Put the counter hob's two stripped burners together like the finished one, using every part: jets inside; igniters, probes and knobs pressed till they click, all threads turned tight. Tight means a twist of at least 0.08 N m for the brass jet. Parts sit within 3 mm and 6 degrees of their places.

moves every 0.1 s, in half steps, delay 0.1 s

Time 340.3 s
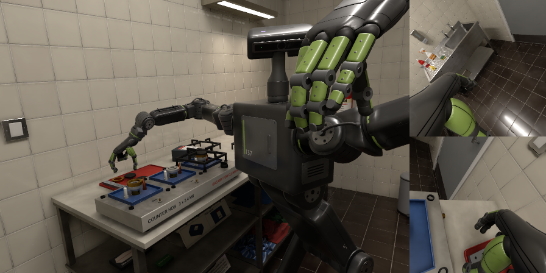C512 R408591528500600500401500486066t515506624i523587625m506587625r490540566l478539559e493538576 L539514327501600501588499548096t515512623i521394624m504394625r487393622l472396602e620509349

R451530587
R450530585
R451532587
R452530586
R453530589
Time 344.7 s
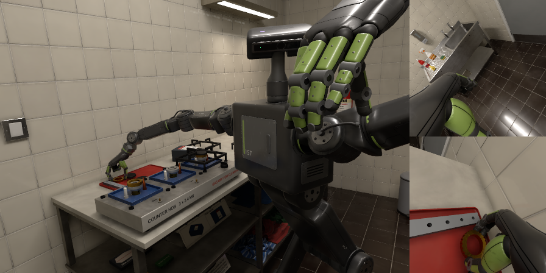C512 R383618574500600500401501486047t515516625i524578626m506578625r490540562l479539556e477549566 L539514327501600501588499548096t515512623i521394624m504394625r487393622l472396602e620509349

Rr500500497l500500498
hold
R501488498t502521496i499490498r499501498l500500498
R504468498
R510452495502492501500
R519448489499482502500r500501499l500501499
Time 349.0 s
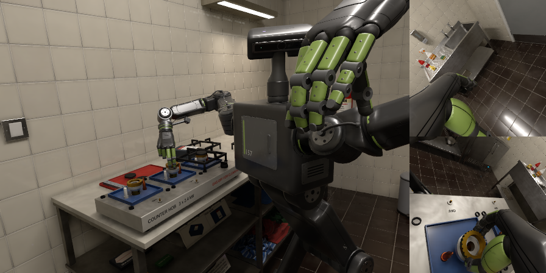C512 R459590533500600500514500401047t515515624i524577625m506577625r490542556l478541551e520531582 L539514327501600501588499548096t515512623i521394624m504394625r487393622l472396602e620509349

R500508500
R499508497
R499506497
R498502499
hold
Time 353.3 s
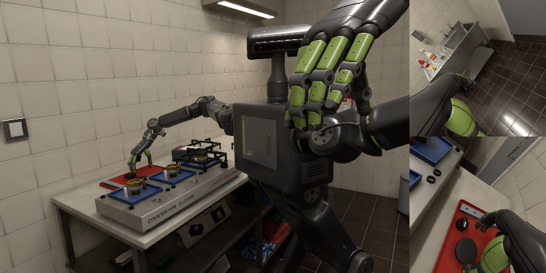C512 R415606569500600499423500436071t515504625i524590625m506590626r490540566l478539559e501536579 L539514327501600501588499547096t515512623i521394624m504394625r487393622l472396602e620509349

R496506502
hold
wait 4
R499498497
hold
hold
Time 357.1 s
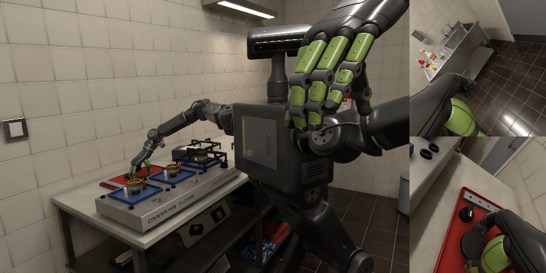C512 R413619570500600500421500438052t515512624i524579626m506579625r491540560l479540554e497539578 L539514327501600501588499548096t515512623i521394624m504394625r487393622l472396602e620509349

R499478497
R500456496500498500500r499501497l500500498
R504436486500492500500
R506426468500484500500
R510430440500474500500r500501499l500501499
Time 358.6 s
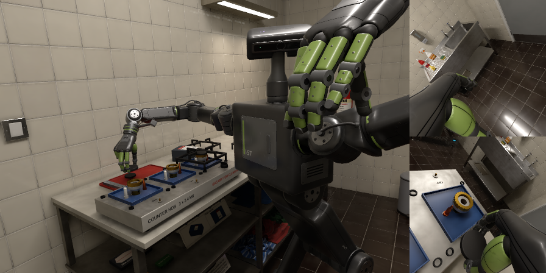C512 R418587517500600501481501402052t515512624i524579626m506579625r490543556l478542551e487541573 L539514327501600501588499548096t515512623i521394624m504394625r487393622l472396602e620509349

R537484398500462500500
R534494413500468500500
R530502431498474499500
R522506455498482499500e480504487
R516508475500488500500e490498494
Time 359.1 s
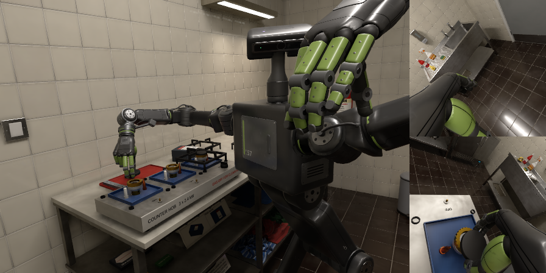C512 R426585493501600500511500401052t515512624i524579626m506579625r490543556l478542551e475545565 L539514327501600501588499548096t515512623i521394624m504394625r487393622l472396602e620509349

R509504487
hold
hold
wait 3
R501496503
hold
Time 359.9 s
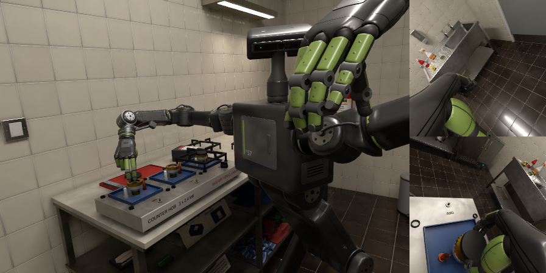C512 R427586492500600500514500401052t515512624i524579626m506579625r490543556l478542551e475545565 L539514327501600501588499548096t515512623i521394624m504394625r487393622l472396602e620509349

hold
R502498501
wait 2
R503500499
R503504499
R500506500
R500506500
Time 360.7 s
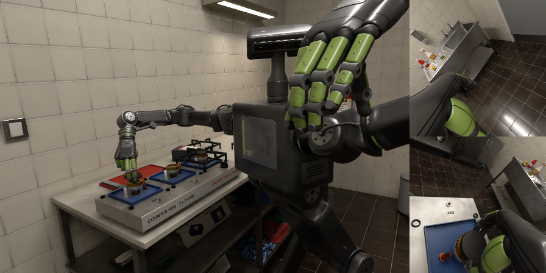C512 R427587492500600500514500401052t515512624i524579626m506579625r490543556l478542551e475545565 L539514327501600501588499548096t515512623i521394624m504394625r487393622l472396602e620509349

R501504498
R503504499
R502506501
R502506501
R500506500
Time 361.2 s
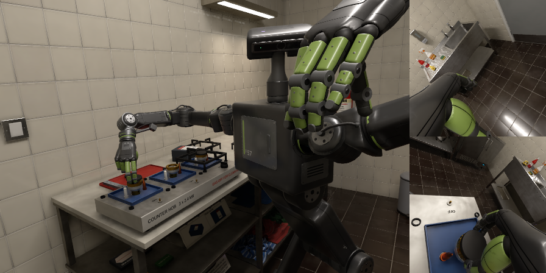C512 R427589492500600501514500401052t515512624i524579626m506579625r490543556l478542551e475545565 L539514327501600501588499548096t515512623i521394624m504394625r487393622l472396602e620509349

R500506500
R500506500
R502502501
hold
hold
hold
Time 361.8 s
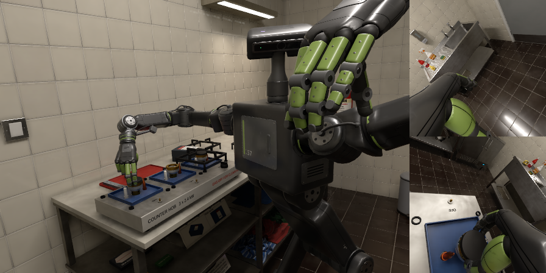C512 R427591492500600500514500401053t515511624i524580626m506579625r490543556l478542551e475545565 L539514327501600501588499548096t515512623i521394624m504394625r487393622l472396602e620509349

R500500500t501511499i500494499m500495499
Rt499500500i500499500m500499500
Rt500498500i500502500m500502500
R502500501t500496500i500505500m500504500
Rt500492500i500511500m500511500r500499502l500499501
Rt500492500i500509500r500496503l500499504
Rt500496500m500506500r500499505l500499503
Rt501500500i500501500r500499503l501499505
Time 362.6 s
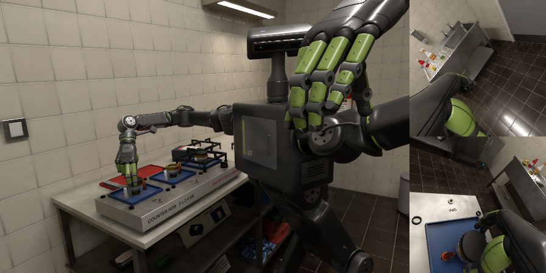C512 R427591492500600500514500401072t515502625i524590626m506590626r490541558l478540554e475545565 L539514327501600501588499548096t515512623i521394624m504394625r487393622l472396602e620509349

Rt500501500r500501505l501499504
Rt500501500l501499504
Rr500501503
Rr500500502
R500486500l500500501
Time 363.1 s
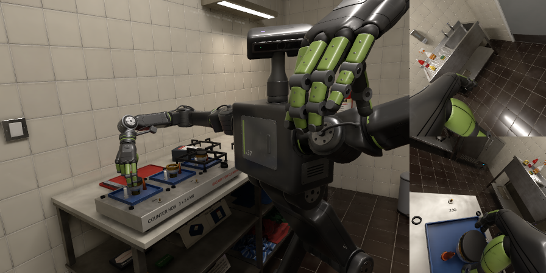C512 R427591492500600501514500401072t515503624i524590626m506590626r490541564l479539559e475545565 L539514327501600501588499548096t515512623i521394624m504394625r487393622l472396602e620509349

R499468502
R495458508500506500500r500499501
R487458520500516500500
R475468539500526500500
R464482556500532500500
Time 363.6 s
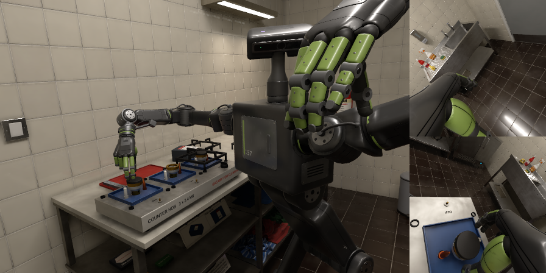C512 R425583495500600501506500400072t515503624i524590626m506590626r490540566l479539560e477544567 L539514327501600501588499548096t515512623i521394624m504394625r487393622l472396602e620509349

R459496568500534500500
R460504574500536500500
R466510576499536502500
R475518576499536502500
R486524577500536500500
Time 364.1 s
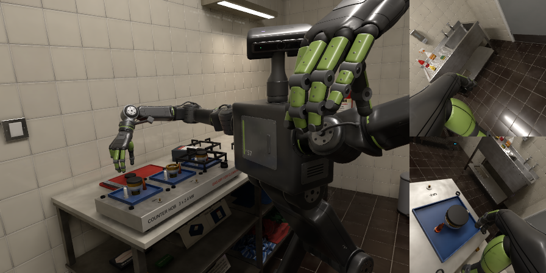C512 R415583513500600500474500403072t515503624i524590626m506590626r490540566l479539560e485541572 L539514327501600501588499548096t515512623i521394624m504394625r487393622l472396602e620509349

R495526578502536501500
R495524578502536501500
R490524579500536500500
R482524576500536500500
R476526575500534500500
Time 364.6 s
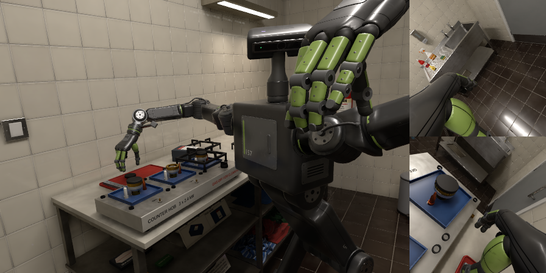C512 R412590535500600500443500418072t515503624i524590626m506590626r490540566l479539560e495537577 L539514327501600501588499548096t515512623i521394624m504394625r487393622l472396602e620509349

R473526575502536501500e508506505
R473526575502536501500e503504502
R471524574500536500500
R473526575500536500500
R474524574502536501500
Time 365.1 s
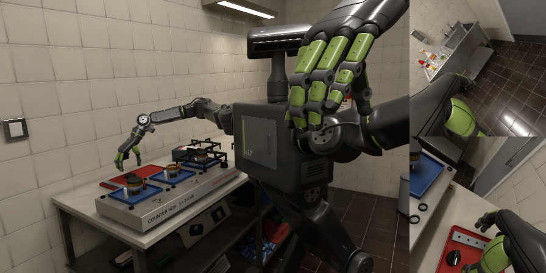C512 R405598555500600499419500441072t515503624i524590626m506590626r490540566l479539560e496538577 L539514327501600501588499548096t515512623i521394624m504394625r487393622l472396602e620509349

R474524574502534501500
R473524575502534501500
R473526575502536501500
R475524569502534501500
R478520560500530500500
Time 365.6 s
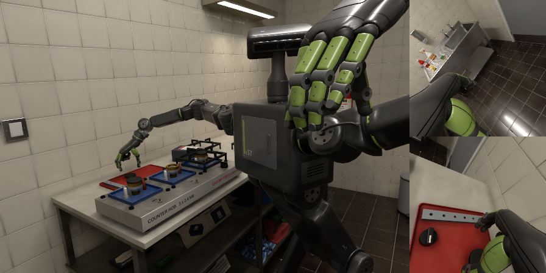C512 R399604573500600500406500467072t515503624i524590626m506590626r490540566l479539560e493539576 L539514327501600501588499548096t515512623i521394624m504394625r487393622l472396602e620509349

R485514545500522500500
R489508531502516501500
R494504517502510501500
hold
R500498500
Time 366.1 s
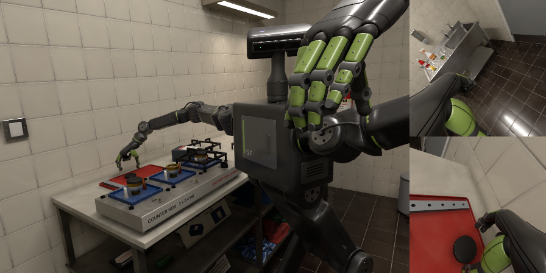C512 R395608585500600500401500486072t515503624i524590626m506590626r490540566l479539560e489541574 L539514327501600501588499548096t515512623i521394624m504394625r487393622l472396602e620509349

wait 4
R499498497
hold
hold
hold
R501506498
R501516498
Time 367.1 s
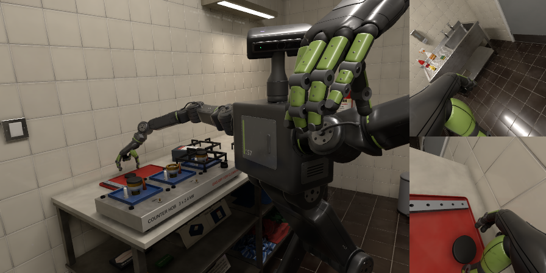C512 R394608585500600500401500486072t515503624i524590626m506590626r490540566l479539560e488541574 L539514327501600501588499548096t515512623i521394624m504394625r487393622l472396602e620509349

R501524498
R501528498501500498500
R501530498
R501528498
R503522499
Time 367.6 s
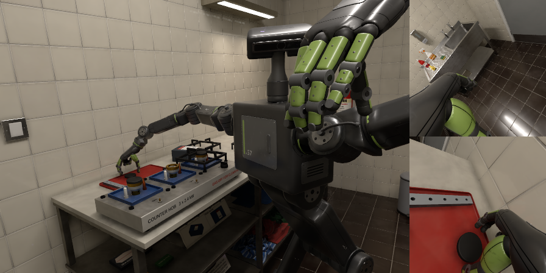C512 R394616585500600500401501486072t515503624i524590626m506590626r490540566l479539560e486543573 L539514327501600501588499548096t515512623i521394624m504394625r487393622l472396602e620509349

R501514498
hold
R500500500
hold
hold
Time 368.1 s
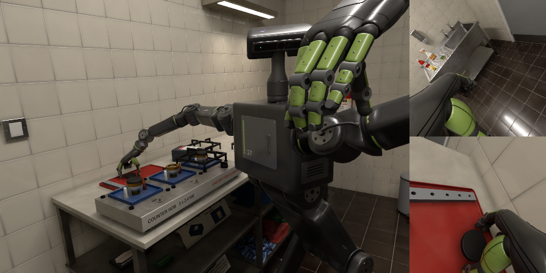C512 R394619585500600500401500486072t515503624i524590626m506590626r490540566l479539560e485544572 L539514327501600501588499548096t515512623i521394624m504394625r487393622l472396602e620509349

Rt500505500i500496500m500495500
hold
Rm500495500
R501498498t500504500i500496500m500495500
Rt500504500m500495500
Rt500504500i500496500m500495500
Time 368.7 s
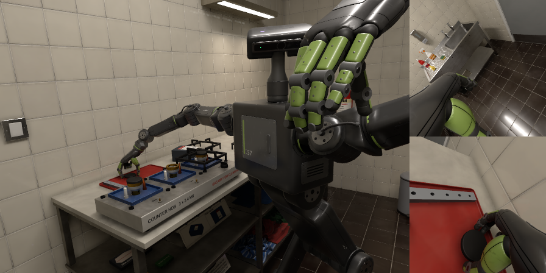C512 R395619585500600500401500486059t515510625i524584626m506583626r490540566l479539560e485544572 L539514327501600501588499548096t515512623i521394624m504394625r487393622l472396602e620509349

Rt500504500i500496500m500495500
Rt500504500i500495500m501500500
Rt500499500i500495500
Rt500504500i499499500m500497500
Rt500512499i499496499m499493498r500500498l500500498
Rt501520498i499492499m499490498r500500497l501500497
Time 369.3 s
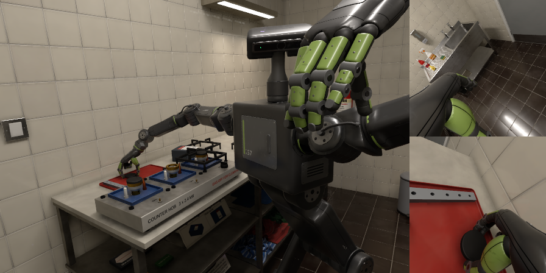C512 R395619585500600500401500486054t515511625i524581626m506580625r490540565l479539559e485544572 L539514327501600501588499548096t515512623i521394624m504394625r487393622l472396602e620509349

Rt501521497i499491499m500490498
Rt502522497i499489499m500489498r500500497l501501497
Rr500500497
Rt501521497l500500498
Rr499500497l500500498
R501494498
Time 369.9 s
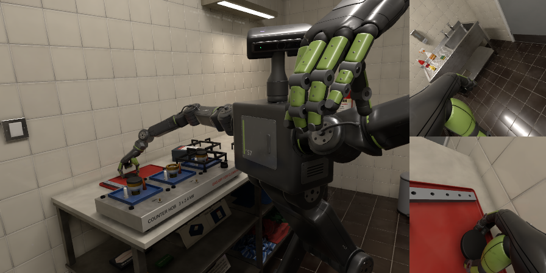C512 R395619585500600500401500486052t515513625i524580625m506580625r490540560l479540554e485544572 L539514327501600501588499548096t515512623i521394624m504394625r487393622l472396602e620509349

R502480497r500501497l500501498
R506462494500496500500
R513452487499486502500
R523452479499476502500r499501499l500501498
R536458471500470500500
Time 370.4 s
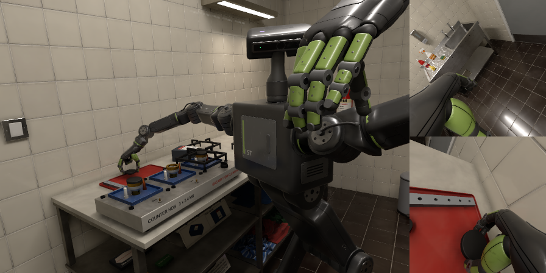C512 R396612583500600500402500479052t515512625i524580625m506580625r490541557l479541552e488541574 L539514327501600501588499548096t515512623i521394624m504394625r487393622l472396602e620509349

R547464464500466500500
R551466457500464500500r500501499
R552468455498464499500e542490515
R552468455498464499500
R551468457500464500500
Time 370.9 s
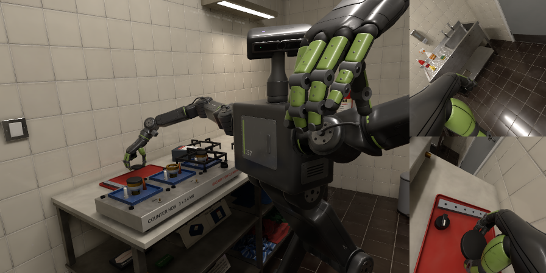C512 R410602572500600500415500447052t515512625i524580625m506580625r490542556l478542551e501536579 L539514327501600501588499548096t515512623i521394624m504394625r487393622l472396602e620509349

R551468457500464500500
R552470455498464499500
R551470457498464499500
R550468456498464499500
R550468456498466499500
